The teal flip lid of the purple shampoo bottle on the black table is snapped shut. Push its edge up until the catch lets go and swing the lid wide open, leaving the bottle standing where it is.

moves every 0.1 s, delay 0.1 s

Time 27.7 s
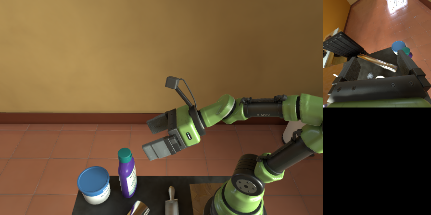C541 R492607347410542492504526597094

hold
R497502503503498499500
R493506507507494497500
R488510511511490495500
R486513514514486494500
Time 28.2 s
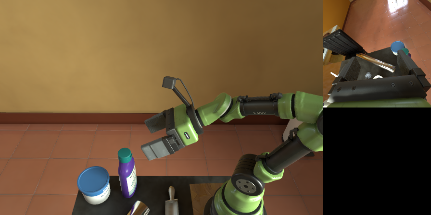C541 R490608348411545491500521598094

R484515516515484494500
R484517517515483494500
R484518518514482495500
R485519518513481496500
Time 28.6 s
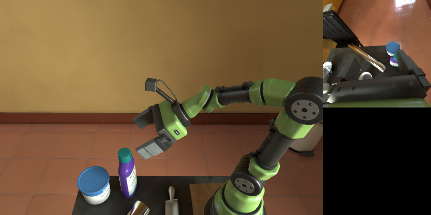C541 R484614355418555482479502598094

R486520518512480497500
R486522517512479498500
R487524517511479499500
R487527518509478500500
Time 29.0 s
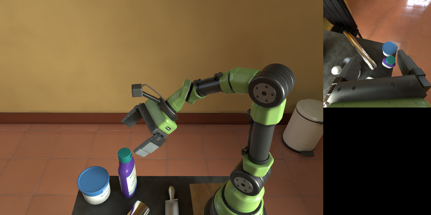C541 R480620360425560471458491590094

R488530518508478501500
R489533518507478502500
R490532516506479502500
R492530514504482502500
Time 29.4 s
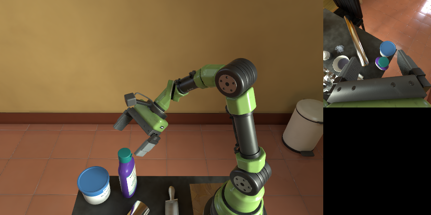C541 R475632367435563457433481572094

R494524511503486502500
R496518507502490502500
R498511504
hold
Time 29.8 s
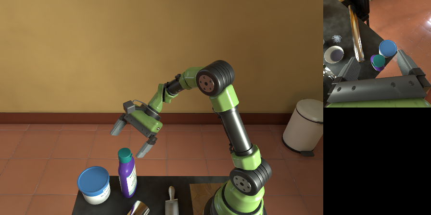C541 R473639370441563449424478562094

hold
R500500500500500500500
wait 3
R497506498501500500487
R495512497501499500475
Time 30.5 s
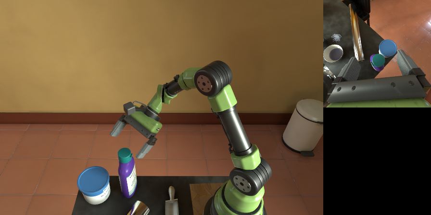C541 R473640370441563449424478561090

R493517495
R494516495500499500487
R495514496
R496510497
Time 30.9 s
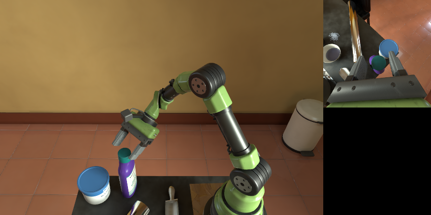C541 R471645369441563449423477560056

R497507498
hold
hold
hold
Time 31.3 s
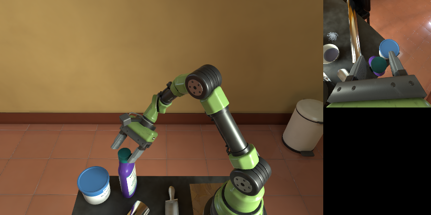C541 R470648368441563449423477560056

R500500500500500500460
R500500500500500500460
R500500500500500500460
R500500500500500500490
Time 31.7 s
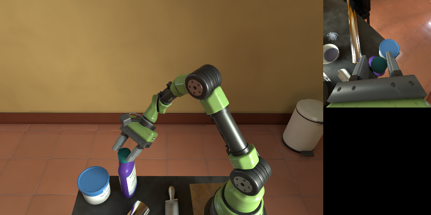C541 R470648368441563449423477560044

R500500500500500500490
R500502500500500500490
R500503500
R499503500500500498500
R499503500499500495500
R499503500498500491500
R499502500497500488500
R499501499496500484500
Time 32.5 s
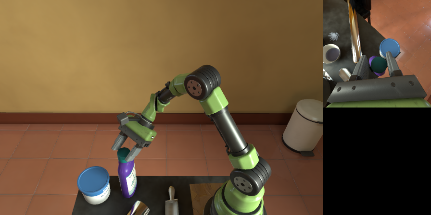C541 R470648368444565448422482560044

R499500499496500481500
R499500499495500480500
R498499500495500480500
R498499500496500483500
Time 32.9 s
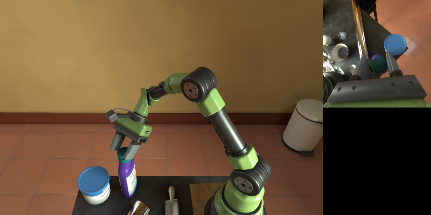C541 R469647368459572445420501561044

R498500500497500487500
R499500500498501492500
hold
hold
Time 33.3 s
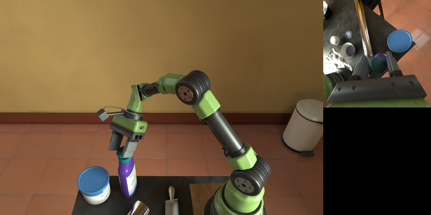C541 R469646368469576442422515561044

hold
R500501500500500500516
hold
hold
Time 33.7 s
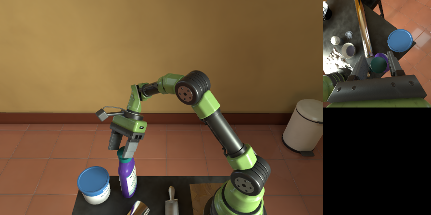C541 R469646368470576442422515561060

hold
R500500500501499501500
R500498499504496506500
R500496499507492512500
R500494499509490516500
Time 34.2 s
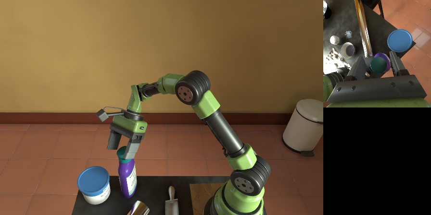C541 R469646368469576443421513560060

R500494500510489518500
R500494500511489519500
R500494501511489519500
R500495501510490518500
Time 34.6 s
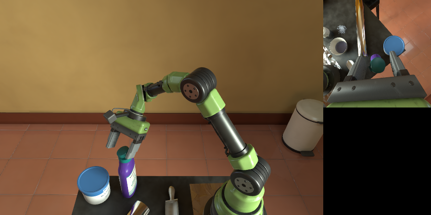C541 R469644368460575447414489549060

R500495501510490518500
R500492500510489518500
R499489499510489518500
R499487499510489518500
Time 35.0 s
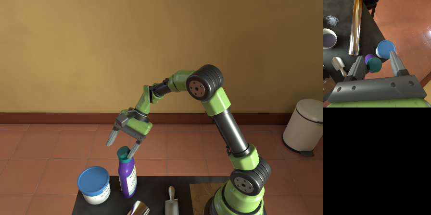C541 R469642368450572451414464535060

R498486500510490517500
R494486501507493512500
R489487502
R485490503501499502500
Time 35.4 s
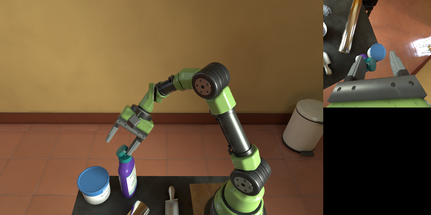C541 R468637368442566453420444520060

R483492504
R482496504
R481499504
R482502504
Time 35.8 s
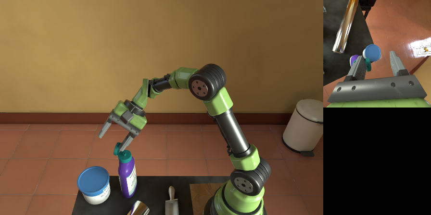C541 R462634370442566453420443518060

R483505504
R485507504
R488508503
R491508502
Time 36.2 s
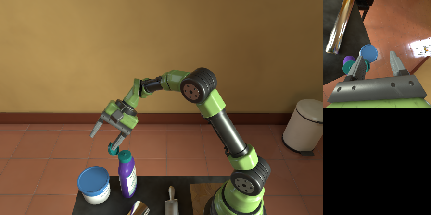C541 R456636371442566452420443518060

R494507502
hold
hold
hold
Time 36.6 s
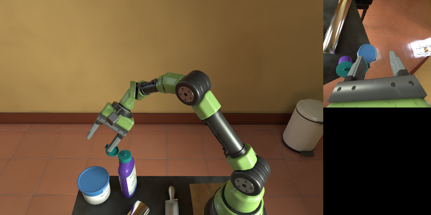C541 R454638372442566452420443519060

R503492499498501499505
R508483497496503497520
R517471495493506495500
R525464493491509493514
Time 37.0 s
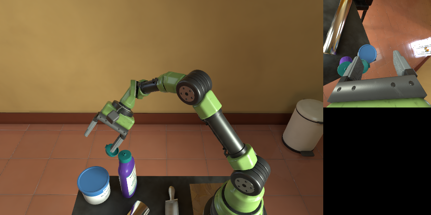C541 R455636371442566452420444521080

R532459490488511492500
R537459488487512491500
R539462487487512491500
R538468488488511491500
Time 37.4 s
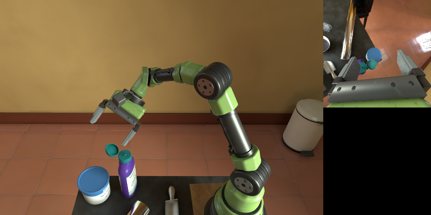C541 R466621368441564451419456540094

R531477490490509493500
R523486493492506494500
R513493496
hold
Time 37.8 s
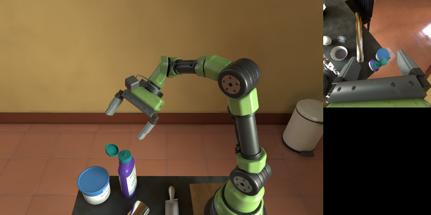C541 R477613365441563450421468552094

hold
R500500500500500500500
hold
hold
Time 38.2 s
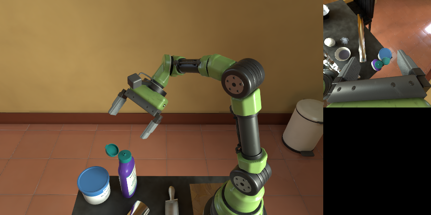C541 R477613364442563449421469553094

hold
hold
hold
hold
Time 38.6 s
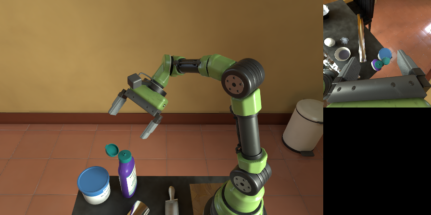C541 R477613364442563449421469553094

hold
hold
hold
hold
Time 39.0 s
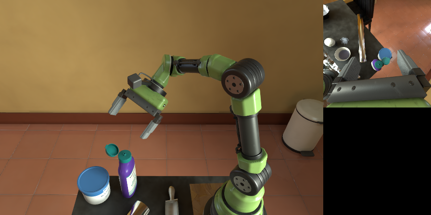C541 R477613364442563449421469553094

done
